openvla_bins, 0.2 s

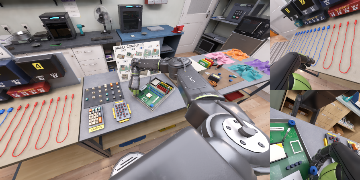R 12 23 698, 1 67 74, -14 74 -66, 13, tips 15 33 124, 23 61 125, 6 60 125, -10 43 56, -22 42 51. L -568 243 253, 0 67 74, 89 34 -31, 96, tips 15 12 123, 21 -106 124, 4 -106 125, -13 -107 122, -28 -104 102. Base. Head -28 48. Camera 571, 0 -67 -74

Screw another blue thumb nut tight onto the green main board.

129 128 127 129 177 183 0 128 128 128 128 128 128 128 128 128 128 128 128 128 128 128 128 128 128 128 128 128 255 128 128 128 128 128 128 128 128 128 128 128 128 128 128 128 128 128 128 128 128
